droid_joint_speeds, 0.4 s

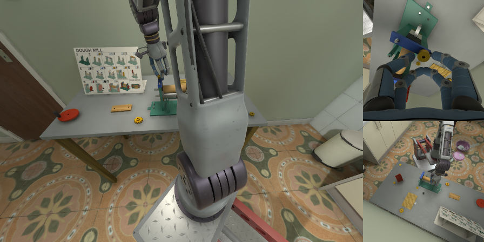R joints 28 15 103 -11 59 -8, 740 -279 193, -4 -16 -99, 97 -26 0, 33, tips 18 -24 146, 18 25 147, -18 4 145, -18 -5 145. Torso joints 308. Base. Head -51 47. Camera 291 128 480, 43 -53 -73, -78 -62 0

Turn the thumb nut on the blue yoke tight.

[0.07, -0.08, 0.12, 0.27, -0.31, -2.21, 0.74, 0.000, 0.000, 0.000, 0.000, 0.000, 0.000, 0.000, 0.000, 0.000, 0.000, 0.000, 0.000, 0.000, 0.000, 0.000, 0.000, 0.00, 0.00]
